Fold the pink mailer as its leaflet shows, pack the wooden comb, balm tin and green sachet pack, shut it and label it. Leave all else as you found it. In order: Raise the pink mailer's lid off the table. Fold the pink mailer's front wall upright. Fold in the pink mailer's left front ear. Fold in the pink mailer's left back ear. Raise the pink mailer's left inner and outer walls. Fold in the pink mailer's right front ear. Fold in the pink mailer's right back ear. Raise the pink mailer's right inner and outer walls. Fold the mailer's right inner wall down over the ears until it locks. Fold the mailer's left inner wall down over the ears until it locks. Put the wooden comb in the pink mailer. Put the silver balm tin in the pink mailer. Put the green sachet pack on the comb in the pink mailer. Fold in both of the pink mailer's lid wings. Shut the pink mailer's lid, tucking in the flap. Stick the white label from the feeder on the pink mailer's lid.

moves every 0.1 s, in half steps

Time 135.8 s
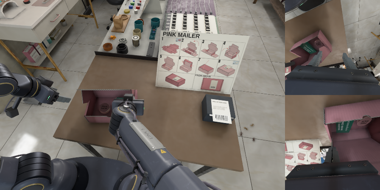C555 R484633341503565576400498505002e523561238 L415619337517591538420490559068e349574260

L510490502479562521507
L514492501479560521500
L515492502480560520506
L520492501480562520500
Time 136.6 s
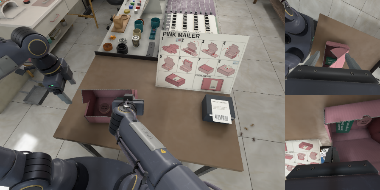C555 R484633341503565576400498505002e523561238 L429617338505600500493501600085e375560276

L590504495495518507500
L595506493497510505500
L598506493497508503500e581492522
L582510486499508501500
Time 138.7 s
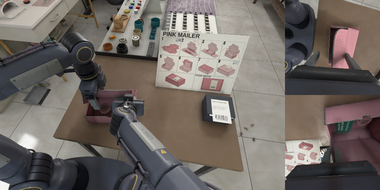C555 R484633341503565576400498506020e523561238 L454621334500600497503503600085e396557283

hold
R502494490499498499500
R509480465499496499500
R521466452497494500512
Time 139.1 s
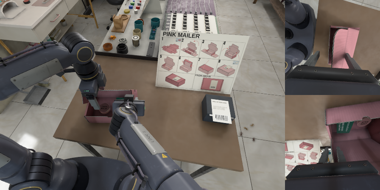C555 R485632338502565576400499504026e521562232 L454621334500600497503503600085e396557283

R539466468488492505500
R557476495477490510526
R566486514464486514500
R567492524457484517523
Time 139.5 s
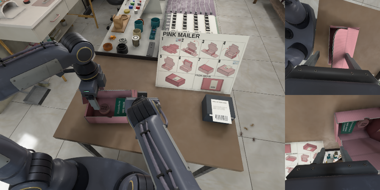C555 R497626335492576564400492498052e525566225 L454621333500600497503503600085e396557283

R544510541455486519500 L499512487
R511532557458490519512 L499530469503498500500
R485548564461494519500 L499544460507498499500
R474552566462494521512 L498550459507500499500
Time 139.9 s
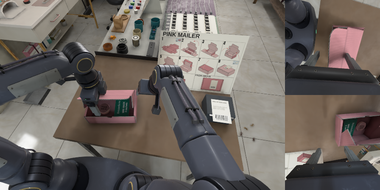C555 R501632347475590535403476495077e528561251 L454626328500600499502501600085e393557281

R469550565466494519500 L498550464506500500500
R468548566466496519509 L499554469506500500500
R464546562469496517500 L499556474507500499500
R453546558474496516500 L498558477507500499500
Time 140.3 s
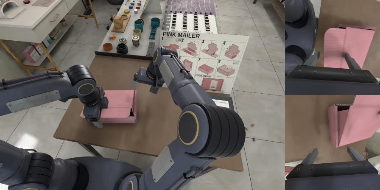C555 R494643361461592510408461499098e528566281 L454638322501600505502495600085e390557279

R439542546482496510500 L498554483508500500500
R426538534490498506500 L498552486508500500500
R419534524 L497536503508500500500
R414534521 L499520523506500500500
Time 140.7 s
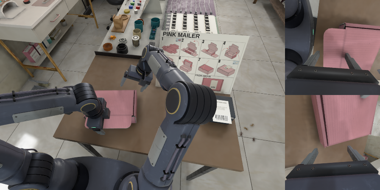C555 R479651369456590500410456501098e524573298 L454649320500599512502488599085e392557279

R426530507 L500506533
R440528489 L500502527
R464516481 L500500518
R484506482 L500500518503500500500
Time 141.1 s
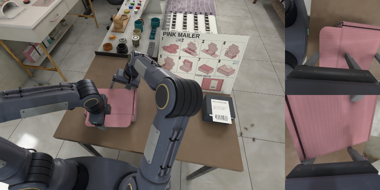C555 R466657369456590501410456501098e519574301 L454650326500599512502488599086e395557280

R498500486 L501504516513498499500
L502508514526498499500
R497500484 L502510514536498498500
L501510513538498498500
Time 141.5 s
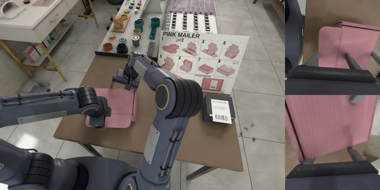C555 R466657370456590503410456502098e519574301 L454651327500596526502474596088e394557278

L502508514538498498500e508498476
L502504514536500498500e514498477
L503490516527500497500
L502470517
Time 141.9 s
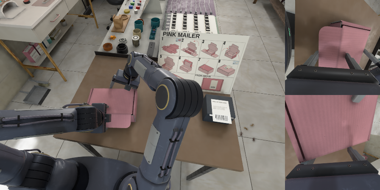C555 R466657369456590502410456502098e519574301 L454652328501588547502453588087e394557274

L502456523500498500500
L503454527487498501500
L502462536480500499500
L502476547480500499500
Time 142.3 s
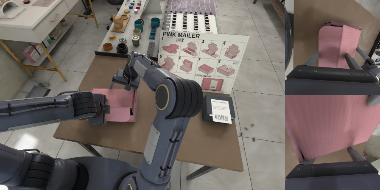C555 R466657369456590503410456502098e519574301 L454643333501592540503460592088e391557276

L501492550477498499497
L500506545470498500500
L500512533465498499500
L498514528460498501500
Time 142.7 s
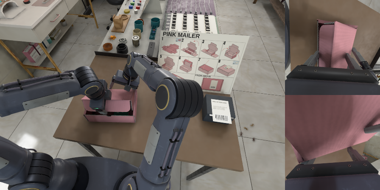C555 R466657368456590502410456502098e519573301 L454642342500597523502477597087e398557282

L499510517470500500500
hold
hold
hold
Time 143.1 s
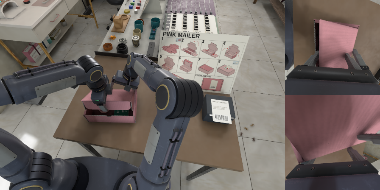C555 R466657368456590502410456502098e519573301 L454643344500599511502489599085e402558286

hold
hold
L499508496504500499500
L498516491508500500500
L497520484
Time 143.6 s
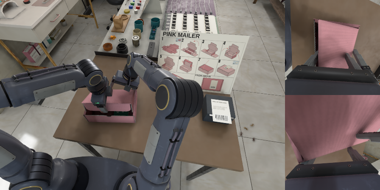C555 R466657368456590502410456502098e519573301 L454644344500599516503484599086e401558285

L495520480494500500500
L496512477483500499500
L496504471474500501500
L497504473472500501500
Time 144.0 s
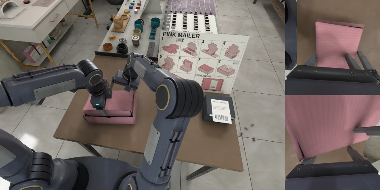C555 R466657368456590501410456501098e519573301 L454645340500600506503494600087e401558286

R503494500 L499510474469500501500
R516468509 L497520476466500501507
R533440516500502500485 L497526476463500504500
R548432511 L497528479469500504500
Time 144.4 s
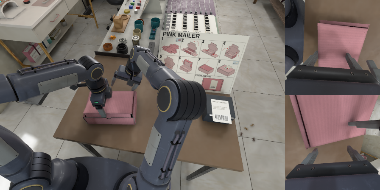C555 R470649370456590502410456502098e520572299 L454645338500600495502505600090e403558289

R552434502500500500463 L497524484
R557436492 L497512484
R559438485500500500460 L497496484e516504512
R560438484500500500460 L497456484e505502503
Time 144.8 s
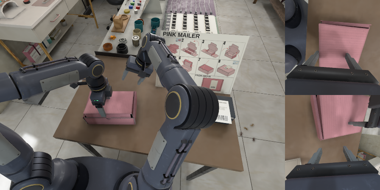C555 R483636369456590502410456502063e524570293 L454644337499599488503512599085e404559289

R556440482500500500470 L498422489e495500497
R533462489 L499436496
L499474496
R499500499
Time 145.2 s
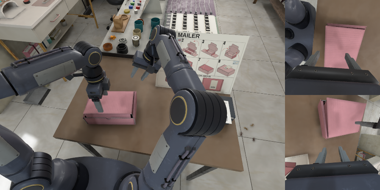C555 R489629367456590502410456502040e526569289 L454634336499599484502516599085e403559289

L499498499
hold
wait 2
R496500498
hold
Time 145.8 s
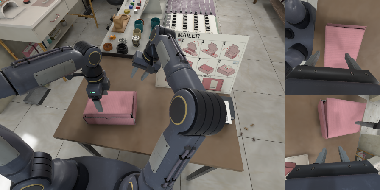C555 R489629367456590502410456502040e526569289 L454633336499599484502516599085e403559289

hold
hold
L497516473
L496532447
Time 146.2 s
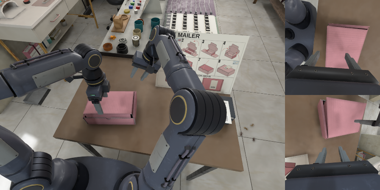C555 R489629367456590502410456502040e526569289 L454636333499599484502516599085e402559288

L495538443
L495536456
L497536476
L499534490
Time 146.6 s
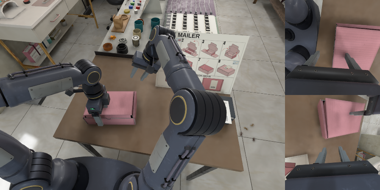C555 R489629367456590502410456502040e526569289 L453644325500599485502515599085e399558285

L500536497
L499534499
L499522499
hold
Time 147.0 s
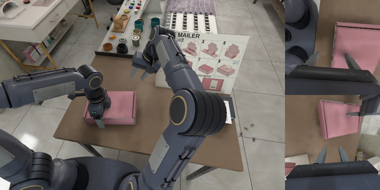C555 R489629367456590502410456502040e526569289 L453648325500599486502514599084e400558286

hold
hold
L499498499
L497482500
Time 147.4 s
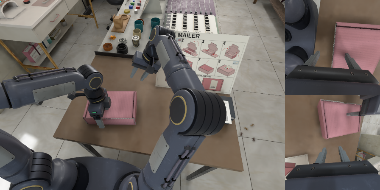C555 R489630367456590502410456502040e526569289 L453647325499599486502514599085e400558286

L500460508
L501446516
L499442520
L499446520
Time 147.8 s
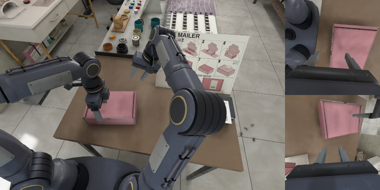C555 R489629367456590502410456502040e526569289 L453636329500599484502516599085e399558286

L499460514
L500478506
L500492500
hold
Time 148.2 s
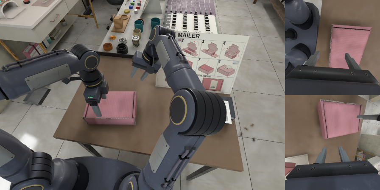C555 R489629367456590502410456502040e526569289 L453632331499599484502516599085e399558286

hold
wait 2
B497499498
B487496493
B472492486
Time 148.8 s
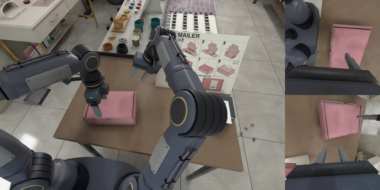C555 R490630365456590502410456503040e526569286 L454633329499599484503516599085e399558285

R500494492500500500500 L500496492 B459488480
B450486475
B446485472
B445485471
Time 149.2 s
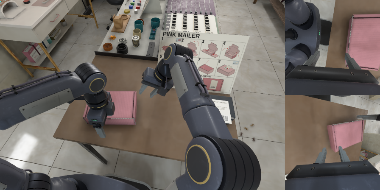C555 R501629340456590505411456509040e531569259 L462632307498599485510516598085e404558267

B447485472
B455487477
B465490482
B479494489
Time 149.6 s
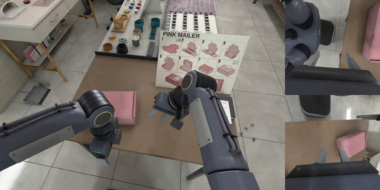C555 R509629315457590508412456516040e534569233 L469632285497599485517515597085e408558250

R498502504
hold
hold
hold
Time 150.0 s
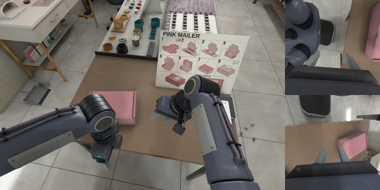C555 R510630314457590508412456517040e534569231 L469632284497599485518516597085e408558248

hold
hold
R504500502501504499500
R515504505502510496500
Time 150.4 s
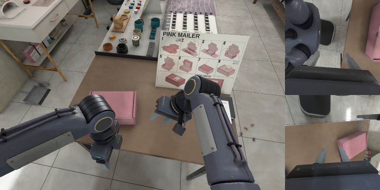C555 R511630314457590509412456517040e534569230 L469632283497599485518516597085e408558248

R531508510503518492500e506500495
R547512517505528488500e512502489
R562512522506538486500e514500485
R579510526511544485500e514500482
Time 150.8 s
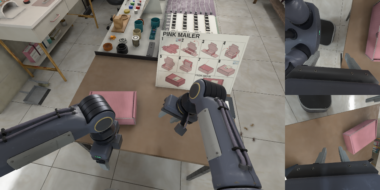C555 R520632317467593519414462534040e536569228 L469632283497599485518516597085e408558248

R595508528515550481500e514498477
R610504528520558480500e516498473
R617494526525560480500e515496468
R625484525532562482500e515498465
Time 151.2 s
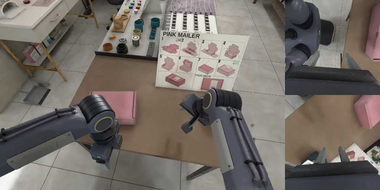C555 R543633324492591541429466561040e539568222 L469632283497599485518516597085e408558248

R628472523539560484500e512496462
R628458517546558486500e511496461
R617444511550550487500e508494458
R604432506556544490500e505494458
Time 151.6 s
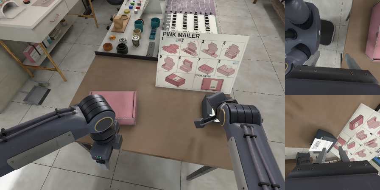C555 R570625328523573564453450573040e542568214 L469632283497599485518516597085e408558248

R584424500558534496500e501494459
R565418495561522499500e497494457
R539420492556510503500e494494460
R519434488549502507500e493494466
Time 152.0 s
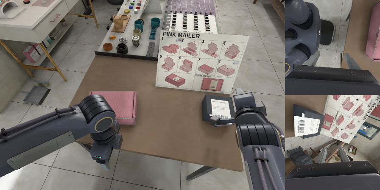C555 R585609327536541584465422553040e541566205 L469632283497599485518516597085e408558248

R508460485540496512500
R504486480532490517500e501500483
R504510478521488521500e508504488
R498530477513486526500e510506494
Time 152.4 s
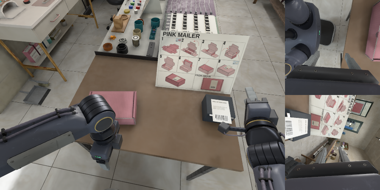C555 R586605324527524593473409531040e541566201 L469632283497599485518516597085e408558248

R493542474507484529500
R487544471501484528500
R485546468497484527500
R481544469494486527500
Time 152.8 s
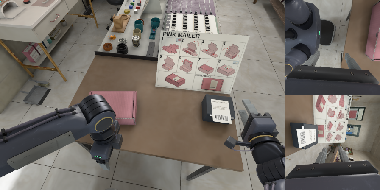C555 R585615318511526596489404527040e543567200 L469632283497599485518516597085e408558248

R481542469493488525500e510504494
R482536473493490522500e510506494
R486530475493492517500e507504496
R487522482495494512500
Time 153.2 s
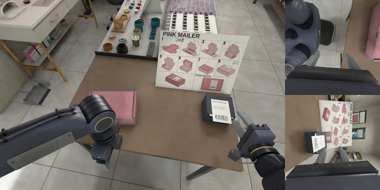C555 R581623312499532595503405532040e544568198 L469632283497599485518516597085e408558248

R491512487497496508500
hold
R497500497499500501500
hold
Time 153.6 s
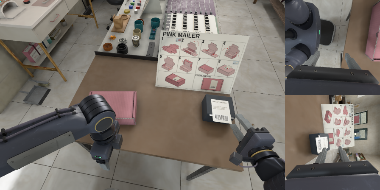C555 R580625311496533594506406533040e544568198 L469632283497599485518516597085e408558248

hold
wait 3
R497496500
hold
hold
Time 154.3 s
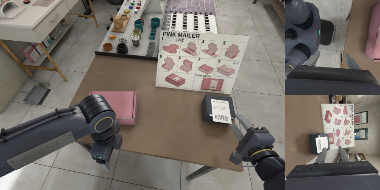C555 R580625311496533594506406534040e544568198 L469632283497599485518516597085e408558248

R497502500501500499495
R497526503513498496500
R497554505523498496489
R503566506530500495500
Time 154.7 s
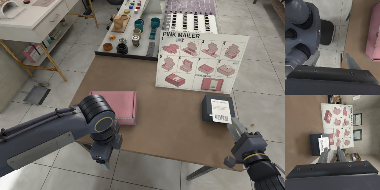C555 R580633312496523597504403523029e550571200 L469632283497599485518516597085e408558248

R500564506532502493495
R500566506532502493500
R498560510527500494500
R499538520517500495500
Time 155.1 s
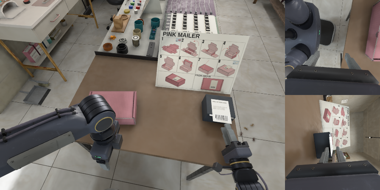C555 R581647314497502600501400502024e565585206 L469632283497599485518516597085e408558248

R498514531507500496500
R495500537
R495498534500500500497
R495496521500500500497
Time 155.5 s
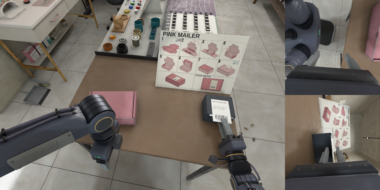C555 R580647321497500600500400500024e569590210 L469632283497599485518516597085e408558248

hold
R499498499500500500500
R499498499500500500479
hold
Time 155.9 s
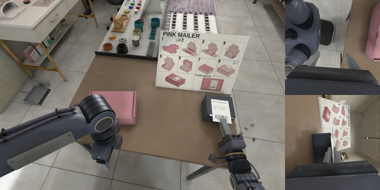C555 R580647322497500600500400500001e569590211 L469632283497599485518516597085e408558248

hold
hold
R497496497 L497498503500498500495
R496486493 L496498522503484500500
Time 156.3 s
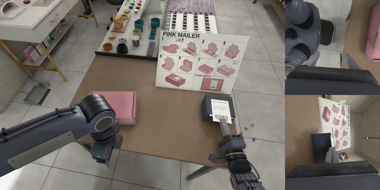C555 R580647322497500600500400500000e569590211 L469632284497599485516516597085e408558248

R494474484 L495498545504468499490
R489458475 L492496558506462500500
R479450476 L494496559506462500495
R448460487500498500500 L494496559506460500500
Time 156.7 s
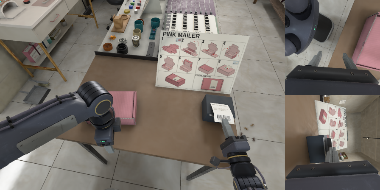C555 R577639317497500600500400500000e564583207 L468632296500599488489512599070e411559250

R418478504497496500500 L495498558504460499495
R402488513497496500500 L494498559506460500500
R400494514497496500500 L494496559506462500495
R402498513499496501500 L495496558506464500500
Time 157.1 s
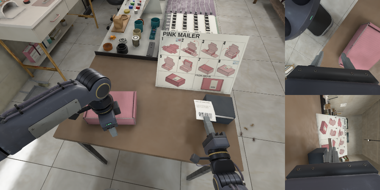C555 R557637320494502600500400502000e559578207 L468631309503600492461509592060e415560254

R399496515499496501500 L495496558506462500495
R399496515497496500500 L492496558506462500500
R401496516497496500500 L492496558506462500495
R400496514499496499500 L494496559506462500500e530512519
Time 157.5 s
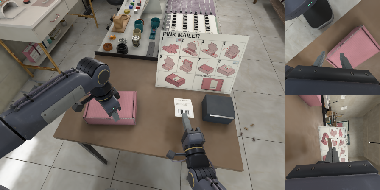C555 R536636323491504600500400504000e555576213 L467631322504600497436505577050e421562258

R401496516499496499500 L494498556504462499495e533514519
R400496514497496500500 L494498556507460499500
R400498514496496501500 L494496559507460499495
R403496514499496501500 L494496556506464500500
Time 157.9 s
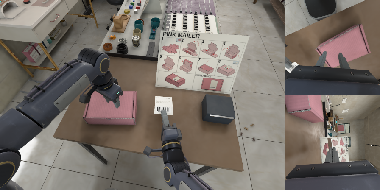C555 R515636327489506599500400506000e551576222 L466630335505600502417503555040e427565263

R399496515499494501500 L492496558506462500495
R400498514497496500500 L494496559506462500500
R400498514497496500500 L492496558504462499494
R400496514497496500500 L492496558506460500500
